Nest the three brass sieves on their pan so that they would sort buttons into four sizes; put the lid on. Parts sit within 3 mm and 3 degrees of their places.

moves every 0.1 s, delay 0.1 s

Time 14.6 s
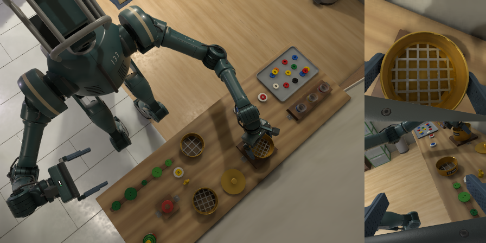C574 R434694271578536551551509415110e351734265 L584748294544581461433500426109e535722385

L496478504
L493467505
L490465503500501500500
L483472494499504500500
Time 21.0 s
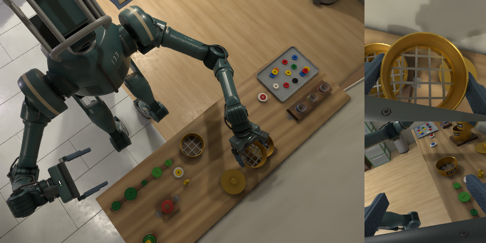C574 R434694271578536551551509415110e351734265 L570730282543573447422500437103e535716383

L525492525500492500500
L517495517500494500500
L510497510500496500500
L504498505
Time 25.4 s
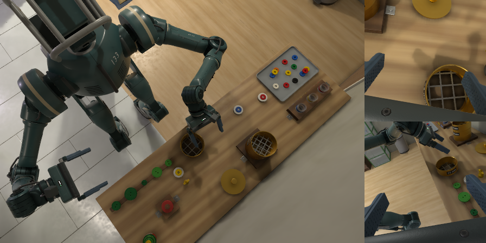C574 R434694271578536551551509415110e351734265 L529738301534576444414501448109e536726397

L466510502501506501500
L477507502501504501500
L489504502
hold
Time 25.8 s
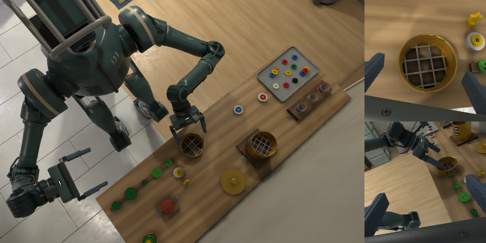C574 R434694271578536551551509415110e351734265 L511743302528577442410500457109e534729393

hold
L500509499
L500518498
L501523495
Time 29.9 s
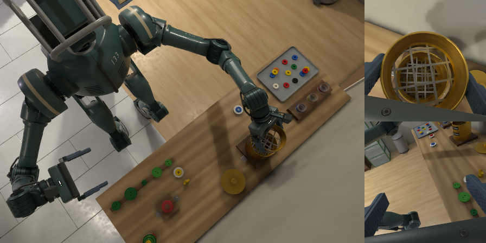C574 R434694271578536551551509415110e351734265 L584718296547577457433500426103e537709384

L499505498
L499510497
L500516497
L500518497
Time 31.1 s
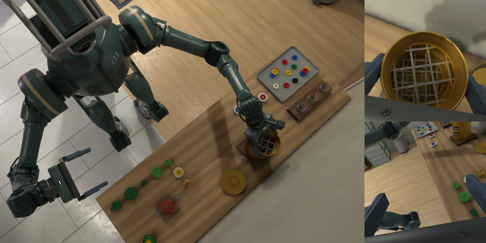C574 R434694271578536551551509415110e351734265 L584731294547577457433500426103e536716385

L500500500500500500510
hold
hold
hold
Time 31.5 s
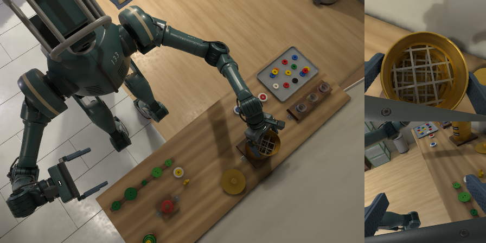C574 R434694271578536551551509415110e351734265 L584731294547577458433500426109e536715385

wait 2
L498490502
L496478504
L493466505
L490464502500501500500
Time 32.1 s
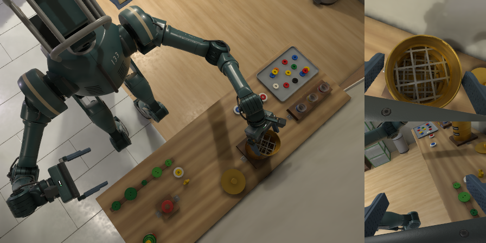C574 R434694271578536551551509415110e351734265 L583725295547577457433500426109e537714385

L484472491499503500500
L478486479499505500460
L472501468499507499460
L470512463499508499460
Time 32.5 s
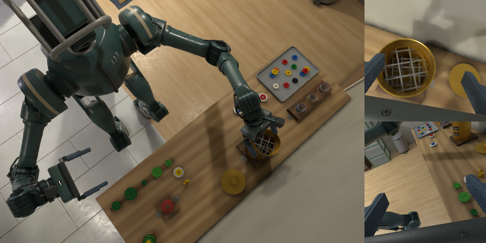C574 R434694271578536551551509415110e351734265 L577715291546577455430500429108e536709381

L471523463499508499460
L473530466498508499462
L475535470498507499500
L477538472499506500500
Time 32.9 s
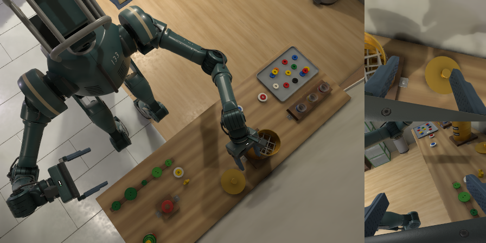C574 R434694271578536551551509415110e351734265 L565724276541575448422500437072e533713373

L480536475499505500500
L483532479499505499500
L488523485499504499500
L492515490
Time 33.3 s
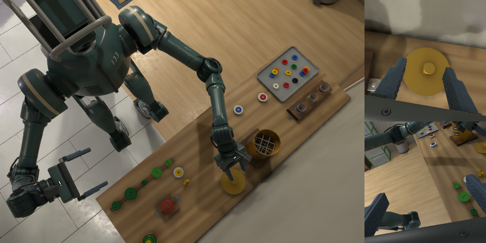C574 R434694271578536551551509415110e351734265 L555740264537574444417500445052e529720368

L496507495500501500500
hold
hold
hold
L500511500
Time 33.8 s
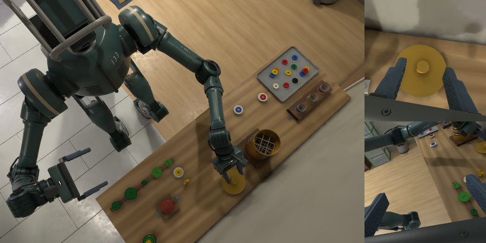C574 R434694271578536551551509415110e351734265 L553743262537574443416500446052e527722367

L501521499500500500495
L503527495
L504523492500500500494
L505519491
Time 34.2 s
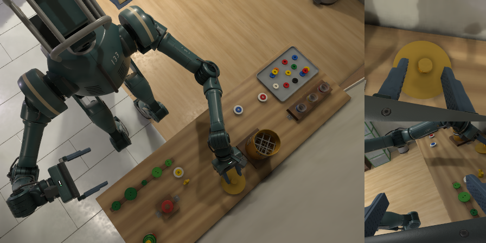C574 R434694271578536551551509415110e351734265 L554749262537574443416500446047e526725367

L505512492
L503506495
L501501498
hold
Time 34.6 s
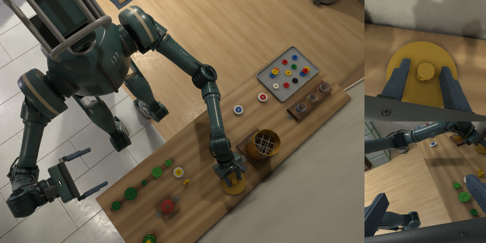C574 R434694271578536551551509415110e351734265 L556756258537574443416500446041e524726364

hold
L500500500500500500468
hold
hold
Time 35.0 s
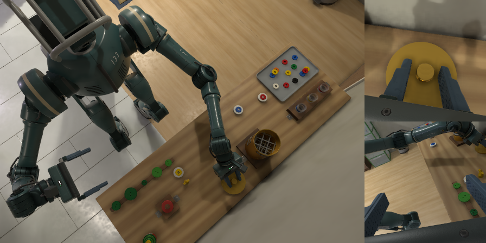C574 R434694271578536551551509415110e351734265 L556756258537574443416500446038e524726364

hold
hold
hold
L500498500
L500488500
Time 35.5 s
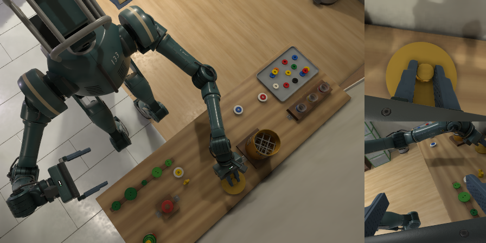C574 R434694271578536551551509415110e351734265 L556756258537574443416500446022e524726364

L500475500
L501462502499499500500
L504454506
L508451512500497500500
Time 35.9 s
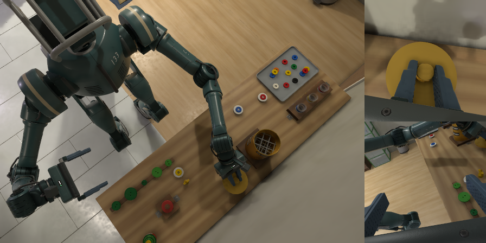C574 R434694271578536551551509415110e351734265 L556744259537574443416500445022e525722363

L511451518500496500500
L514452523500495500500
L517456527500494500500
L521463534500492500500
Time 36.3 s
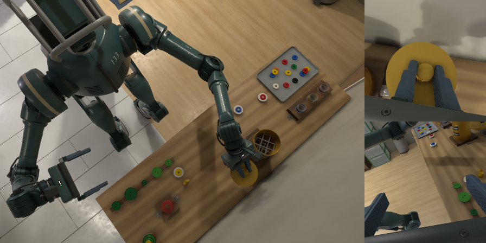C574 R434694271578536551551509415110e351734265 L561724267540574446420500440022e529713366

L524474539500491499500
L525486541500490500500
L523495538500491500500
L518499529500493500500
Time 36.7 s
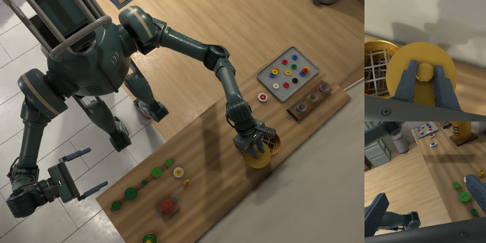C574 R434694271578536551551509415110e351734265 L571714284547574452429500430022e534708376

L512499519500495500500
L506499509
hold
L500500500
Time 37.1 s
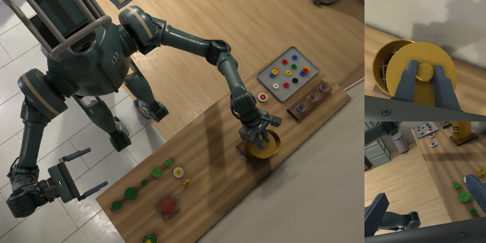C574 R434694271578536551551509415110e351734265 L576714291550574454433499426022e536709382

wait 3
L504500502
L508501504
L512503506
L514504507
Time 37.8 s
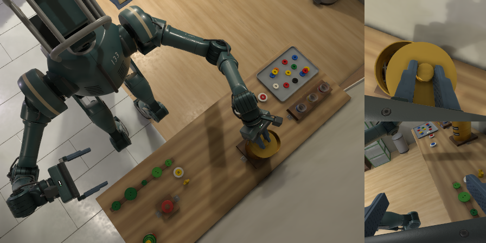C574 R434694271578536551551509415110e351734265 L578715291550574455433500426022e537709382

L514506507
L511507506
L507507503
L503507502
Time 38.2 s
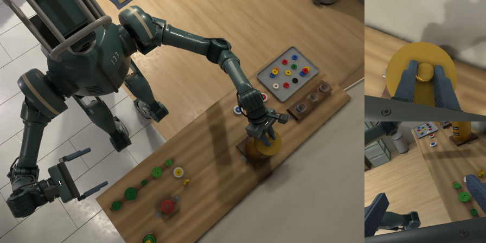C574 R434694271578536551551509415110e351734265 L583717294550574454433499426022e537710385

L501507501
L500508500
L500507500
L499505500
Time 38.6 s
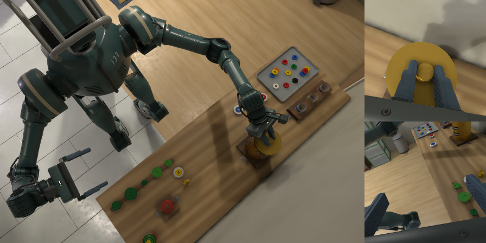C574 R434694271578536551551509415110e351734265 L584720294550574454433500426022e537712386

hold
hold
hold
L500501500500500500519
hold
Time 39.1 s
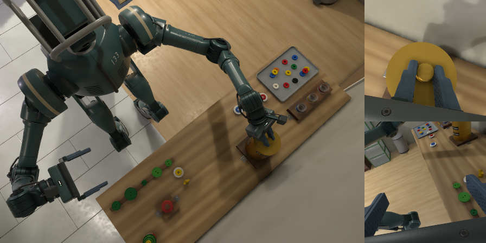C574 R434694271578536551551509415110e351734265 L584722294550574454433500426022e537712386

hold
hold
hold
hold
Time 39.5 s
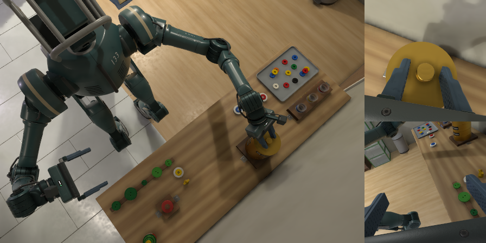C574 R434694271578536551551509415110e351734265 L584722294550574455433500426041e537712386

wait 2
L495489504500500500516
L489478510500500500540
L480468519500500500540
L473467525500500500540
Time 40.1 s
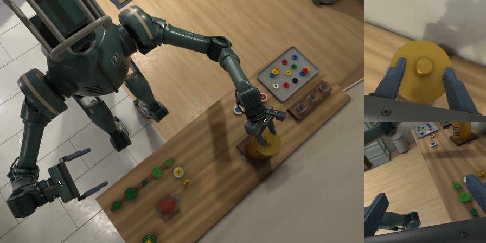C574 R434694271578536551551509415110e351734265 L581716297550573454433500426056e538711388

L469470528501500500540
L470476527501500500539
L476484521
L484490514
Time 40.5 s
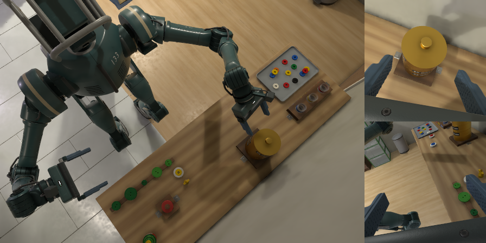C574 R434694271578536551551509415110e351734265 L570705307551573455433500426088e539707395

L493495506
L498498502
hold
hold
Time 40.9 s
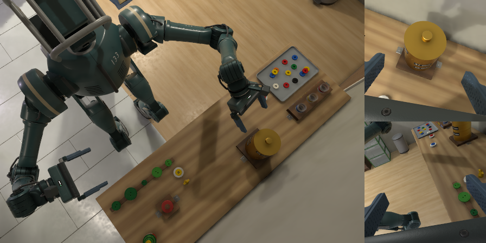C574 R434694271578536551551509415110e351734265 L566702311550574455433500426109e540706398

hold
hold
hold
hold
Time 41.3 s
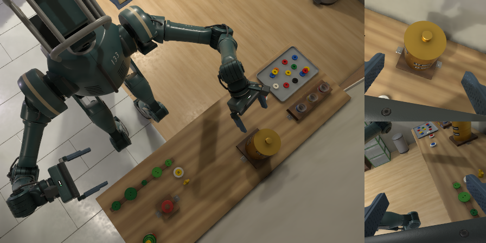C574 R434694271578536551551509415110e351734265 L566702311550574455433500426109e540706397

hold
hold
hold
hold
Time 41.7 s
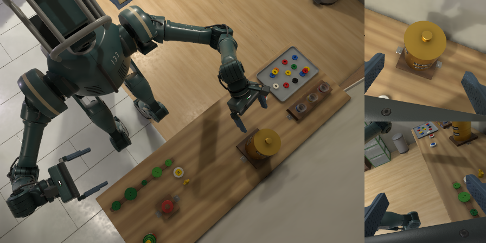C574 R434694271578536551551509415110e351734265 L566702311550574455433500426109e540706397

done
